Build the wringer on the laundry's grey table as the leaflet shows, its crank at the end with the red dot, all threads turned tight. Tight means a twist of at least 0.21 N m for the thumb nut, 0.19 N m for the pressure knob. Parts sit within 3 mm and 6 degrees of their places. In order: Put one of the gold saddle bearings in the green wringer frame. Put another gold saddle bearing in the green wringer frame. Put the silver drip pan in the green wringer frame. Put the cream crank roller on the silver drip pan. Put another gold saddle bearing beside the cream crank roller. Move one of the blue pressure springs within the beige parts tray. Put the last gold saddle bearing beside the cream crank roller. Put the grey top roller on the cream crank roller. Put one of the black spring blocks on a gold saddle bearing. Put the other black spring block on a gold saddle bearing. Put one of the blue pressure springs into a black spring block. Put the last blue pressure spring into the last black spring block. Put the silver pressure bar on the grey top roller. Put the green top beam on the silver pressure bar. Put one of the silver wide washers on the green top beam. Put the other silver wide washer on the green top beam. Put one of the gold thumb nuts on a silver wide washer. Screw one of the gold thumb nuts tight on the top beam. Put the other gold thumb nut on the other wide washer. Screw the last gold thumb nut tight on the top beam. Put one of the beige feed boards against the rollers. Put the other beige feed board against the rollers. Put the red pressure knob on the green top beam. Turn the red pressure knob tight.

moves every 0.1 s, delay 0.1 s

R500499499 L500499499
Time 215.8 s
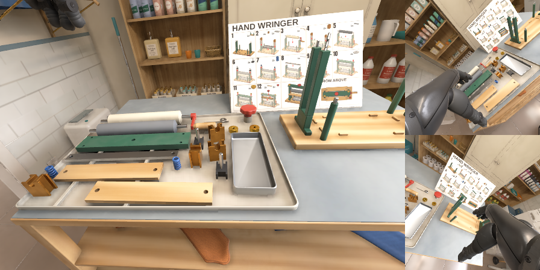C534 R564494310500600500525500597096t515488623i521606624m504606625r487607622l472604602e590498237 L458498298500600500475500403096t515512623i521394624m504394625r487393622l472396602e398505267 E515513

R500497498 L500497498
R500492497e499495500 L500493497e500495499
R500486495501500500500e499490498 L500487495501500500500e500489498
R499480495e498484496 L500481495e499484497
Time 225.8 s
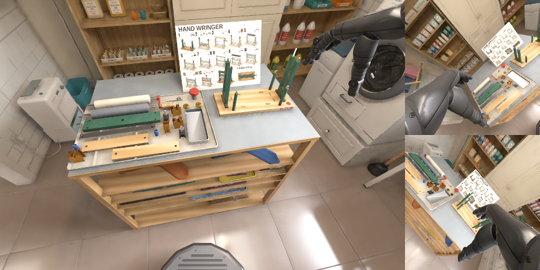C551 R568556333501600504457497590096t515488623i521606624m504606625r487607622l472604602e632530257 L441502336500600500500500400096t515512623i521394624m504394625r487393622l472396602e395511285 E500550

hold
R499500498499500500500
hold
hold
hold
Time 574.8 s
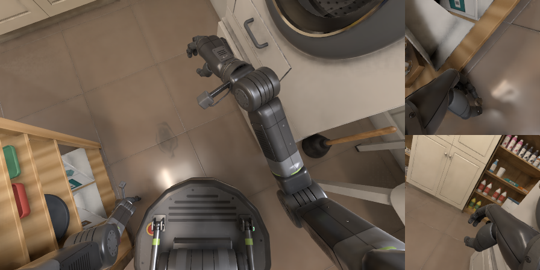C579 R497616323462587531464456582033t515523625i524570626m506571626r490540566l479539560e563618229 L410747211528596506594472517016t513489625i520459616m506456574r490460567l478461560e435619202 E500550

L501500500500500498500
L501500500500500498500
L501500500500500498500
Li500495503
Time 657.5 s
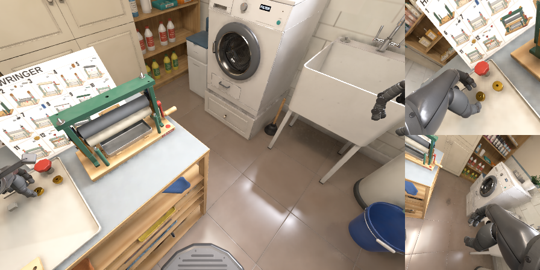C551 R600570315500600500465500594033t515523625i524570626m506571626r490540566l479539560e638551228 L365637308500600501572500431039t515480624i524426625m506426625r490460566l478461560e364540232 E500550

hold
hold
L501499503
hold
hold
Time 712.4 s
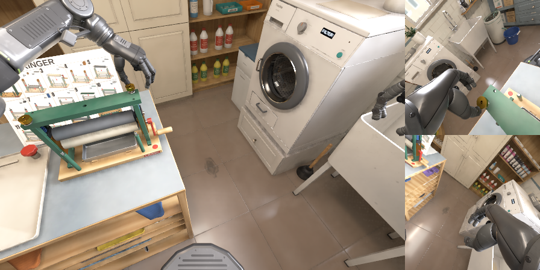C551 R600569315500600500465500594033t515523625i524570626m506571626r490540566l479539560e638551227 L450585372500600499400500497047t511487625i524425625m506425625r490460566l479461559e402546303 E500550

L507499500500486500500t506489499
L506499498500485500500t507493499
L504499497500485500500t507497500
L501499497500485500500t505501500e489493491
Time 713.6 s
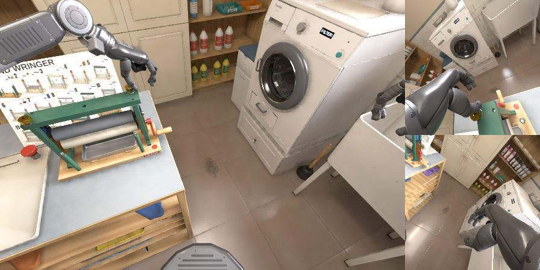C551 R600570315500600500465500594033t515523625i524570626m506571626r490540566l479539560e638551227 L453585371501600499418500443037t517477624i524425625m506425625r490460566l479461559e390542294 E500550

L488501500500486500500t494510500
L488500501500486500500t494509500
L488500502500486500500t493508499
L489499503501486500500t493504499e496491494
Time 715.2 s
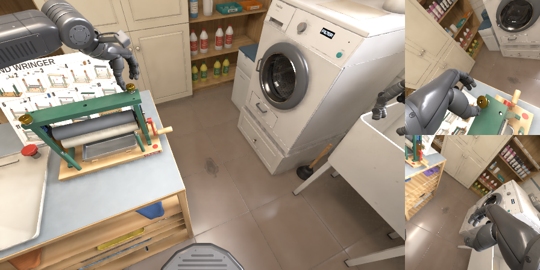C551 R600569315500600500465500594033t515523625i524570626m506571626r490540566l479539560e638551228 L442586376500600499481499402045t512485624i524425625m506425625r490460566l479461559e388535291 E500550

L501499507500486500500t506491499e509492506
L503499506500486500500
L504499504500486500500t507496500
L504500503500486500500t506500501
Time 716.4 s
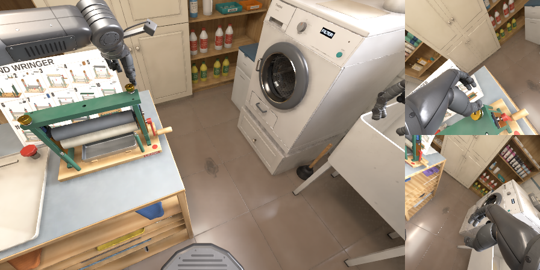C551 R600569315500600500465500594033t515523625i524570626m506571626r490540566l479539560e638551227 L443586378501600500537500407036t519476624i524425625m506425625r490460566l479461559e397530297 E500550

L498501490499486500500t494511500
L496500490500486501500t493510500
L495500490500486501500t493507500
L494500491499486500500t493504500
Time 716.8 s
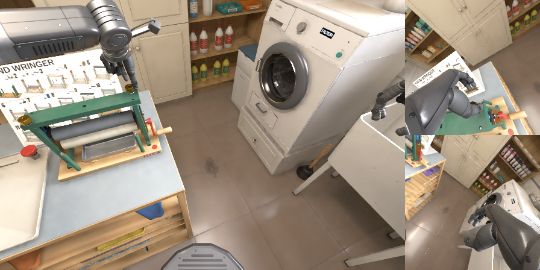C551 R600570315500600500465500594033t515523625i524570626m506571626r490540566l479539560e638551227 L442586375501600500556500417045t518486625i524425625m506425625r490460566l479461559e400528298 E500550

L494500491499487500500t493501500
L493500492499487500500t494498499
L493499492500486500500t495496499
L493499493500486500500t498495499e505497502
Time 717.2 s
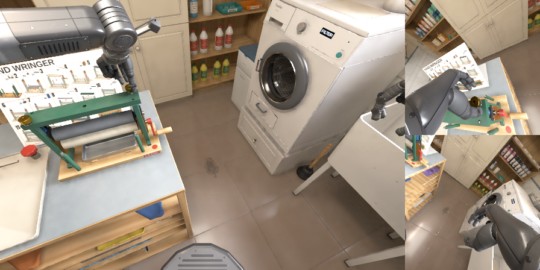C551 R600570315500600500465500594033t515523625i524570626m506571626r490540566l479539560e638551227 L441586372501600500569499428049t512489625i524425625m506425625r490460566l479461559e401528299 E500550

L493499494500486500500t500494500e505497502
L492499495500486500500t501494500e505497502
L491499496500486500500t502493500e505497502
L490500496500486500500t502493500e505499503
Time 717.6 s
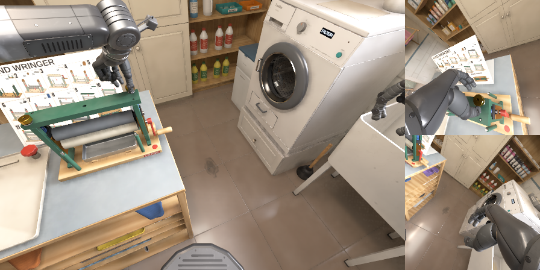C551 R600570315500600500465500594033t515523625i524570626m506571626r490540566l479539560e638551227 L439586370501600500582499442046t511487624i524425625m506425625r490460566l479461559e403527300 E500550

L490500497499486500500t503492500
L491500498499486500500t503491499
L491499499500486500500t504491499
L492499500500486501500t505491499
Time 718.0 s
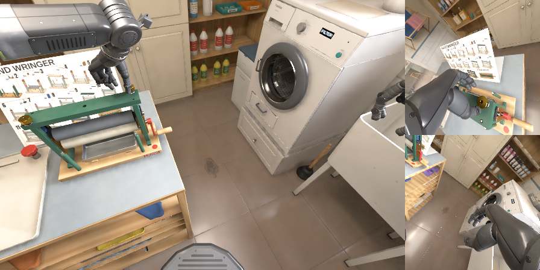C551 R600570315500600500465500594033t515523625i524570626m506571626r490540566l479539560e638551228 L436586368501600499592499461044t511484624i524425625m506425625r490460566l479461559e405527302 E500550

L492500502500486500500t506492500
L494500503500486500500t506493500
L495500504500486500500t507495500
L497500504500486500500t507499500
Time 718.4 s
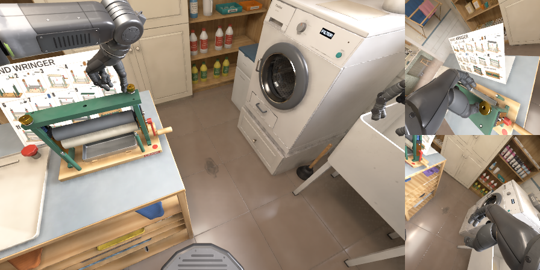C551 R600570315500600500465500594033t515523625i524570626m506571626r490540566l479539560e638551228 L433586368501600499597499477037t512477624i524425625m506425625r490460566l479461559e407528303 E500550

L498500503500490500500t506502500
Lt504504501
Lt502506501
Lt501508501
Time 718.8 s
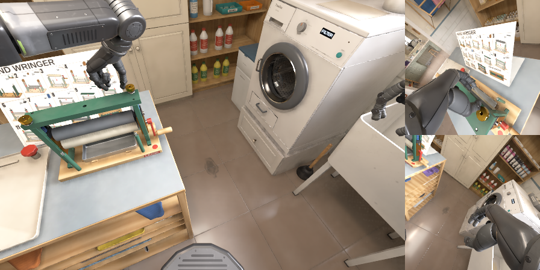C551 R600570315500600500465500594033t515523625i524570626m506571626r490540566l479539560e638551227 L432586369500600500599500490034t518474623i524425625m506425625r490460566l479461559e410529304 E500550

Lt500509501
L501500501t499510501
L502500503t498511501
L503501505t498511501
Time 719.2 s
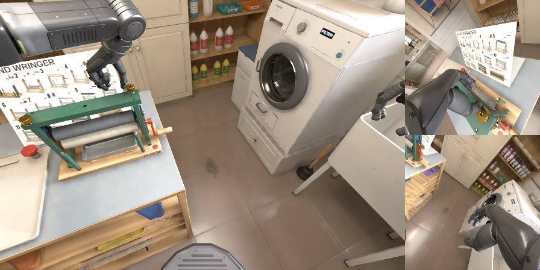C551 R600570315500600500465500594033t515523625i524570626m506571626r490540566l479539560e638551227 L432586369500600500600500490036t518476624i524425625m506425625r490460566l479461559e410529305 E500550

L504501506t498512501
L506500506t499513501
L508500505t501514501
L509500504t501515501
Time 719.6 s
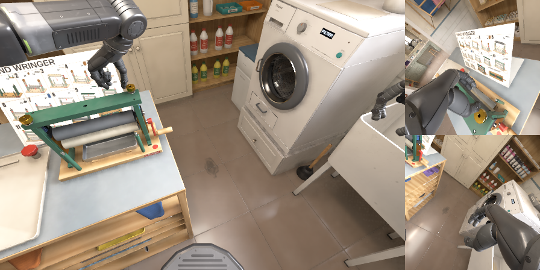C551 R600570315500600500465500594033t515523625i524570626m506571626r490540566l479539560e638551227 L432586371500600499600500490036t514477624i524425625m506425625r490460566l479461559e412529306 E500550

L510501502t501516501
L511501500t500517501
L511501498t498517500
L509500497t495516500
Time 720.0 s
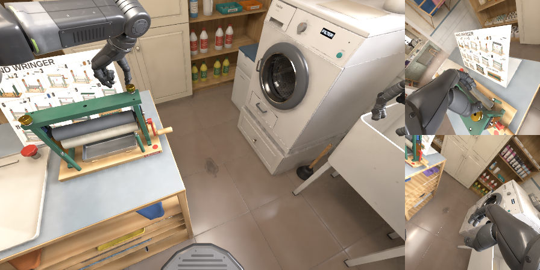C551 R600570315500600500465500594033t515523625i524570626m506571626r490540566l479539560e638551227 L435586373500600500600500490039t520480625i524425625m506425625r490460566l479461559e414529306 E500550

L507500496t493510499e504496500
L504499496t493503500
L503499496t497493500
L502499496t501489500
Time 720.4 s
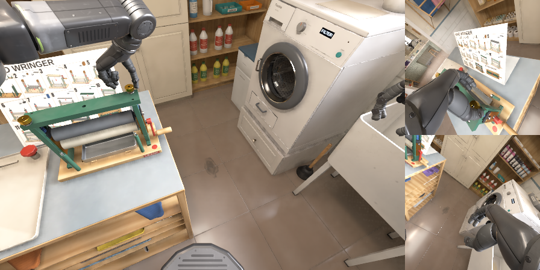C551 R600570315500600500465500594033t515523625i524570626m506571626r490540566l479539560e638551227 L438586372500600500599500490054t514495624i524425625m506425625r490460566l479461559e415529307 E500550

L502500496t502488500
L501499495t501489500
L500499494t500489499
L499499493t499490499
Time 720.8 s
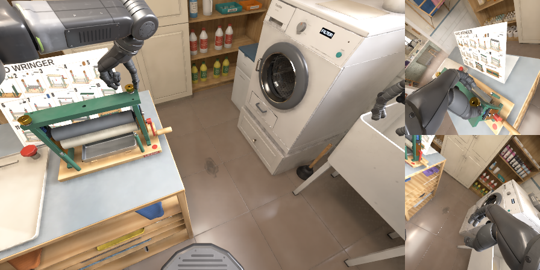C551 R600570315500600500465500594033t515523625i524570626m506571626r490540566l479539560e638551227 L439586371500600500599500490047t516487625i524425625m506425625r490460566l479461559e415528307 E500550

L497500493t498490499
L495500493t496491499
L494499493t496490499
L493499493
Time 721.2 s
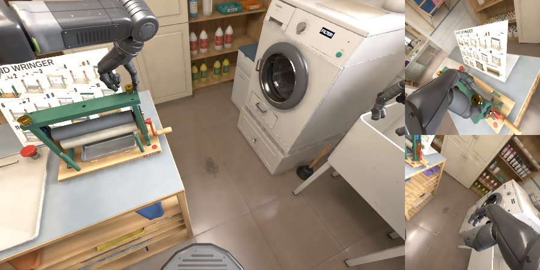C551 R599570315500600500465500594033t515523625i524570626m506571626r490540566l479539560e637551227 L439586369501600500599499489044t518485625i524425625m506425625r490460566l479461559e413528306 E500550

L492500494t496489498
L491500495t497488498
L491499497t499488498
L491499498
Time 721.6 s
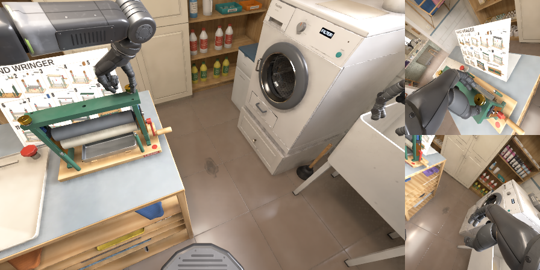C551 R599570315500600500465500594033t515523625i524570626m506571626r490540566l479539560e637551227 L438586367501600500599499489042t511482624i524425625m506425625r490460566l479461559e411528305 E500550

L492499500t504490499
L492499501t505492499
L492499501t506495500
L492499502t506497500
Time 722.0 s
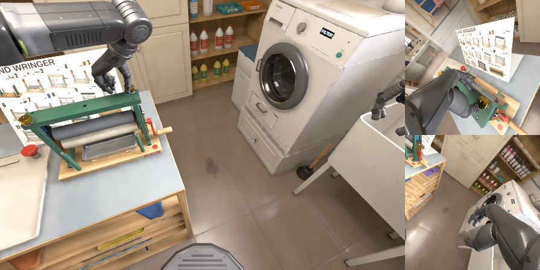C551 R599570315500600500465500594033t515523625i524570626m506571626r490540566l479539560e638551227 L436586366500600499599500489036t510477623i524425625m506425625r490460566l479461559e410528305 E500550

L492499503t507499500
L493500504t506500501
L494500505t507502501
L495500506t506503501
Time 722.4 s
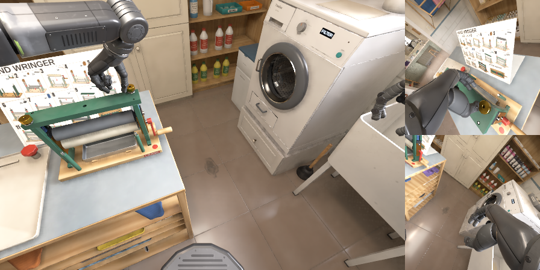C551 R600570315500600500465500594033t515523625i524570626m506571626r490540566l479539560e638551227 L434586367500600499599500489035t513475624i524425625m506425625r490460566l479461559e409528304 E500550

L496500508t506505501
L498500508t506506501
L500501508t505507501
L502501508t505508501
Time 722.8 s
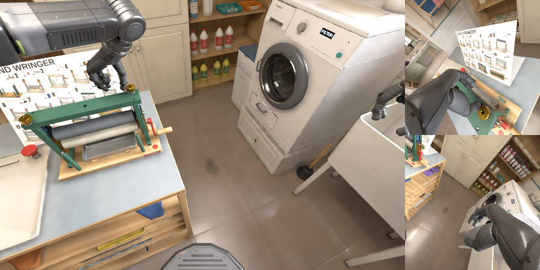C551 R600570315500600500465500594033t515523625i524570626m506571626r490540566l479539560e638551227 L432586369500600499599500490035t515476624i524425625m506425625r490460566l479461559e410528305 E500550

L504501507t504509501
L505501506t503510501
L506500505t501511500
L507500503t499512500
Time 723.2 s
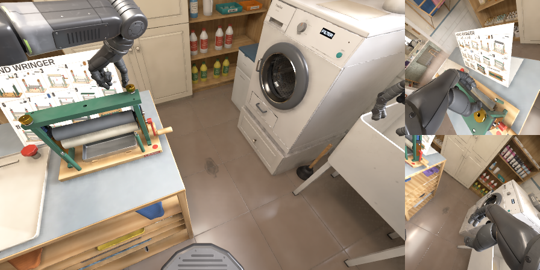C551 R600570315500600500465500594033t515523625i524570626m506571626r490540566l479539560e638551227 L433586371500600500599500490036t519477624i524425625m506425625r490460566l479461559e412529306 E500550

L508500502t497512500
L508500500
L508500498t494510501
L507500496t493509501
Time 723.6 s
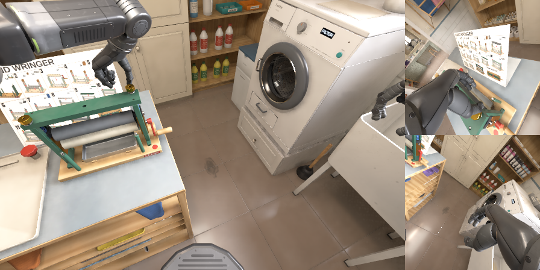C551 R600570315500600500465500594033t515523625i524570626m506571626r490540566l479539560e638551227 L435586373500600500600500490043t521483624i524425625m506425625r490460566l479461559e415529306 E500550

L506500496t492506500
L505500496t491503500
L504500495t492500499
L503500495t493498499
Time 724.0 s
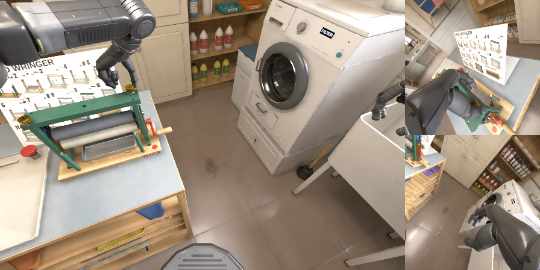C551 R600570315500600500465500594033t515523625i524570626m506571626r490540566l479539560e638551227 L437586372500600500600500490049t517489625i524425625m506425625r490460566l479461559e415529307 E500550

L502499494t494496499
L501499494t495495500
L500499493t495494500
L499499492t496493500e497497498
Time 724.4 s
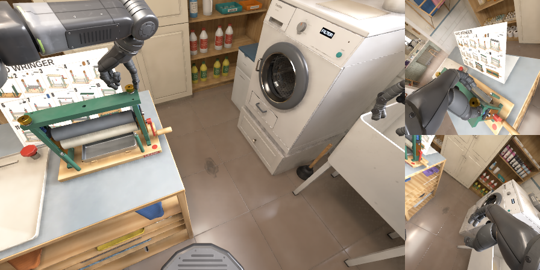C551 R600570315500600500465500594033t515523625i524570626m506571626r490540566l479539560e638551227 L439586371500600500599500490048t514488624i524425625m506425625r490460566l479461559e415529307 E500550

L498499492t497492499e497495497
L496499493t498492499
L495500494t499492499
L494500494t499492499
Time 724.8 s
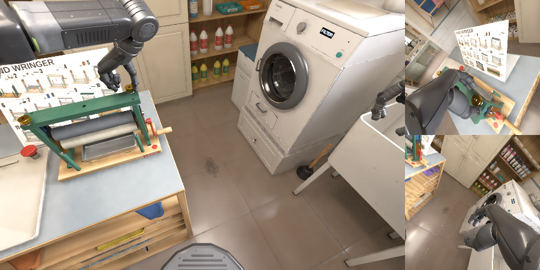C551 R599570315500600500465500594033t515523625i524570626m506571626r490540566l479539560e638551227 L439586369500600500599500490045t513485625i524425625m506425625r490460566l479461559e414528306 E500550

L493499495t500491499
L493499496t500491499
L492499497t502491499
L492499497t503490499
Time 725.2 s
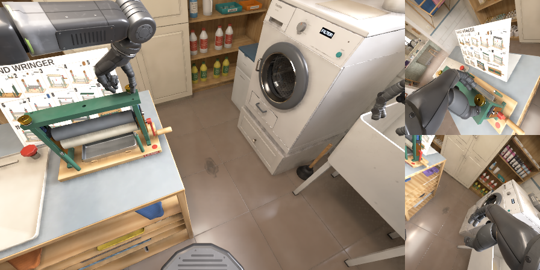C551 R599570315500600500465500594033t515523625i524570626m506571626r490540566l479539560e638551227 L438586367500600500599500489044t511484624i524425625m506425625r490460566l479461559e412528305 E500550

L491499498t504490499
L491499500t505491499
L491499501t505492499
L492499502t506493499
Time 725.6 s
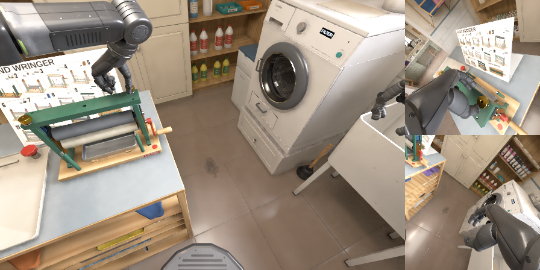C551 R599569315500600500465500594033t515523625i524570626m506571626r490540566l479539560e638551228 L436586366500600499599500489040t511481624i524425625m506425625r490460566l479461559e410528305 E500550

L492499504t507495500
L493499505
L493500506t507499501
L495500505t507502501
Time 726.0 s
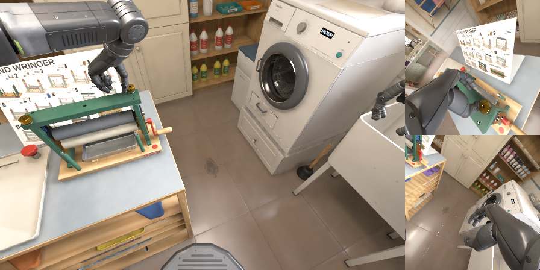C551 R600569315500600500465500594033t515523625i524570626m506571626r490540566l479539560e638551228 L434586367500600499599500489035t513475623i524425625m506425625r490460566l479461559e409528304 E500550

Lt506504501
Lt505506501
Lt504507501
Lt504508501
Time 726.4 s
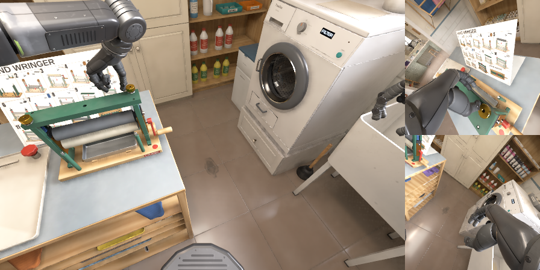C551 R600569315500600500465500594033t515523625i524570626m506571626r490540566l479539560e638551227 L433586368500600499599500490035t516475624i524425625m506425625r490460566l479461559e409528304 E500550

Lt503509501
L500500504t503510501
L500500506t503511501
L501500508t503511500
L503501508t503511500
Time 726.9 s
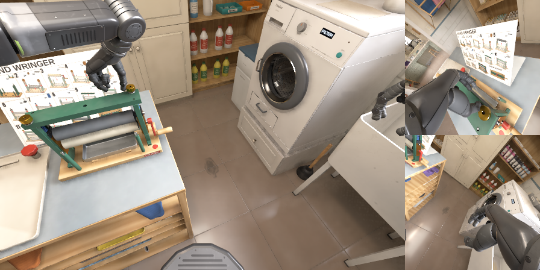C551 R600569315500600500465500594033t515523625i524570626m506571626r490540566l479539560e638551227 L432586369500600499599500490037t515478624i524425625m506425625r490460566l479461559e410528304 E500550

L505501508t503512500
L506500507
L508500506t503513501
L509501504t502514501
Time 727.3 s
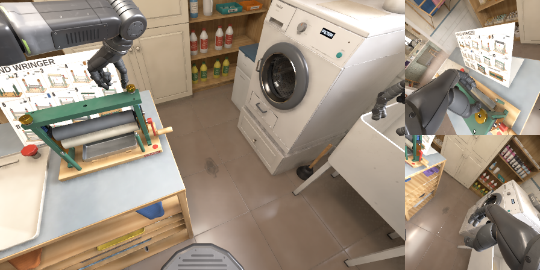C551 R600569315500600500465500594033t515523625i524570626m506571626r490540566l479539560e638551227 L432586371500600500599500490037t516478623i524425625m506425625r490460566l479461559e412529305 E500550

L509501502t500514501
L509501500t497514501
L508500499t495513501
L507500497t493509500
